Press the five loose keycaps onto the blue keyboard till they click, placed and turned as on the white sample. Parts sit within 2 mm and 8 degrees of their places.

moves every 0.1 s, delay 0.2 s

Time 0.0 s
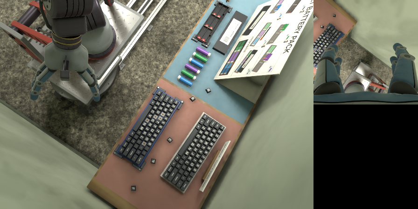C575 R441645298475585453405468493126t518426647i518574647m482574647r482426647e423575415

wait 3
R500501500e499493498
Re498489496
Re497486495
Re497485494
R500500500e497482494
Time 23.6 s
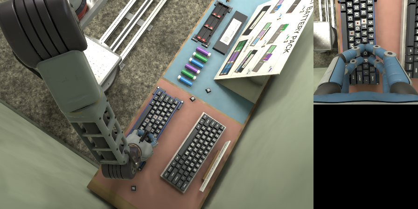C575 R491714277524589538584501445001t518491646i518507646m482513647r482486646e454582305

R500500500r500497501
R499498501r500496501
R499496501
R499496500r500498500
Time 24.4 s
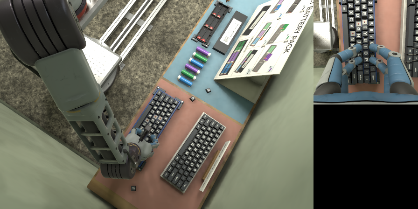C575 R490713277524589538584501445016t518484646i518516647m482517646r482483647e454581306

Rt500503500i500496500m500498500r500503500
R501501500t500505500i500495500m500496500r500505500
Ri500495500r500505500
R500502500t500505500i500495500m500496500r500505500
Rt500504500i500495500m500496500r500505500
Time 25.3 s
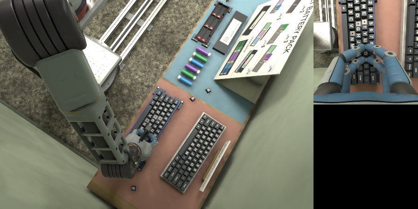C575 R490714277524589538584501445000t518492646i518507647m482510646r482492647e454582305

R500505500t500501499m500498500
R500507500t500505498i500492497m500495498r500507498
R500509500r500507497
hold
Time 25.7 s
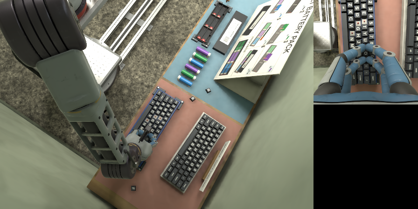C575 R490714277524589538584501445000t518493647i518507648m482508647r482494647e454582305

hold
R500502500500500499500
R501497501t500504498
R505491504501501499500t500500499i500498498m500500499r500502499
R510488509503502498500t500492500i500507499m500506500r500492500
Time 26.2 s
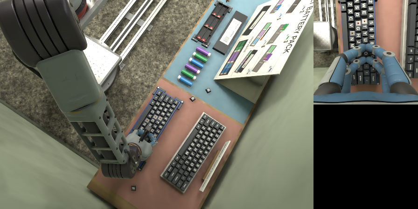C575 R490714277524590537584500445000t518494647i518506647m482507646r482494646e454582305

R518492517505503497500t500487499i500513499m500510500r500487500
R525498524506504495500t500489500m500510500r500487500
R530500527507506494500
R532500529508506494500m500503500
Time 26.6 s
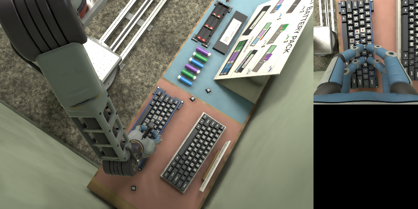C575 R495711281528587540582500443008t518487647i518511646m482512646r482489646e456580307

R533500530508506494500
R533500530507506493500
R532500530507506493500
R532500530507506493500
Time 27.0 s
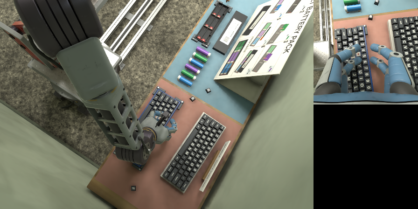C575 R509710294538580546577500436022t518481647i518519646m482519646r482481646e462581310

R532500531507506492500
R532501530507507492500
R530502529507506493500
R527504527506505493500
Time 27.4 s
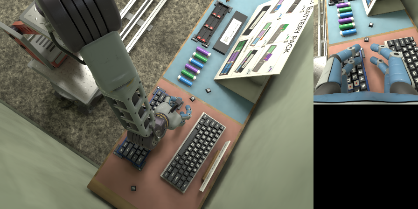C575 R524710307551570550571500429022t518481647i518519646m482519646r482481646e469582313

R520510519504504495500
R513516511503503497500
R506516506
R502512502
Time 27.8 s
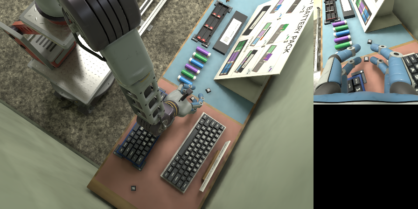C575 R535712318560561551565500424022t518481647i518519646m482519646r482481646e476586316

R500507500
hold
hold
hold
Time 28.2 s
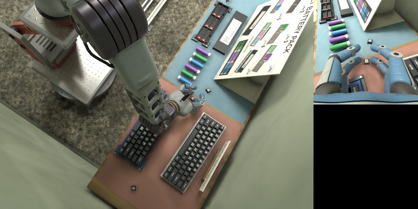C575 R537717320562559552564500423022t518481647i518519646m482519646r482481646e478592315

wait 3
R501504500
R502507500500501500500
R502507500
R501505500t500502500i500499500m500499500r500501500
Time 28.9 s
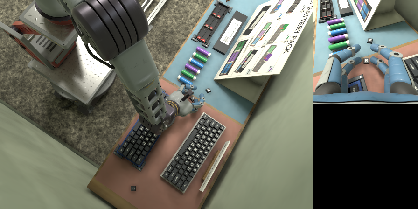C575 R537719320562559551564500423022t518481647i518519646m482519646r482481646e479592314

R500503499t500505500i500496500m500496500r500504500
R500500499t500505500
Rt500505500i500496500m500496500r500504500
Rt500505500i500495500m500496500r500505500
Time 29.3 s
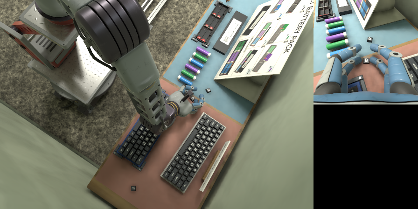C575 R538720320562559551563500422017t518484647i518517646m482517646r482481646e479594314

Rt500505500m500496500r500504500
Rt500505500i500495500m500496500r500505500
Rt500505500i500495500m500501500r500499500
Rt500505500i500495500m500501500r500499500
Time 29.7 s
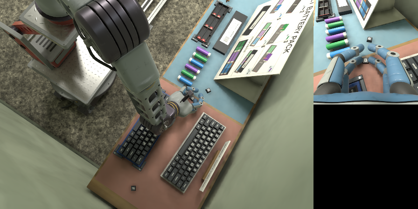C575 R538720320562559551563500422006t518490647i518512646m482513647r482485647e479594314

Ri500495500
Rt500501499i500499499m500498499r500502499
R500499501t500501499i500498499m500496499r500504499
R500492501t500502499i500497499m500496499
R500482500i500497499m500496499r500504499
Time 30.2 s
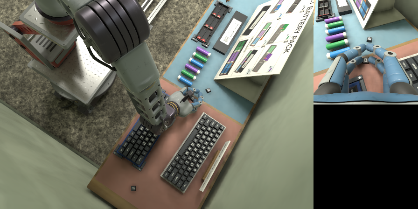C575 R538720320562559551563500422000t518494647i518508647m482514647r482485647e479594314

R498475499500501500500
R495474497500504500500
R488482494500509500500
R483492492500513500500
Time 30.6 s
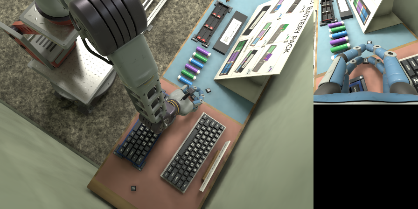C575 R537713320563559550563500422000t518495647i518508647m482513647r482486647e477588316

R479498490500516499500
R476500489500517499500
R475500488500518500500
R476501488500519500500
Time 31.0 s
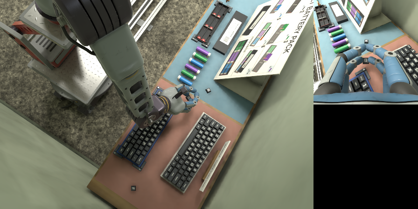C575 R531708316571559538547500412000t518494647i518508647m482513647r482486647e471581316

R476501489500519500500
R476500489500518500500
R476499488500518500500
R476500489500519500500
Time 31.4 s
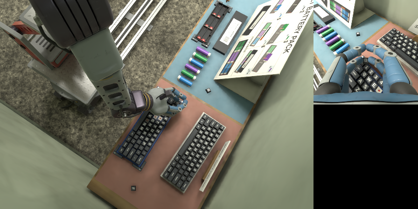C575 R519708310580559514518500402000t518494647i518508647m482513647r482486647e463578312

R476500489500519500500
R476500489500519500500
R477500488500519500500
R477501489500518500500
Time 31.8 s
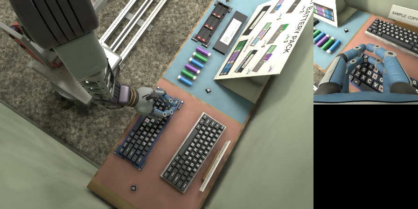C575 R510708304581559494493500400000t518494647i518508647m482513647r482486647e459577311

R477501489500518500500
R477501489500519500500
R480503490499516501500
R484505492499513501500
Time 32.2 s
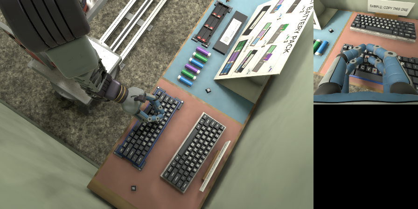C575 R500708298576559472466500406000t518494647i518508647m482513647r482486647e456577309

R490505495500508500500
R496504498500504500500
hold
hold
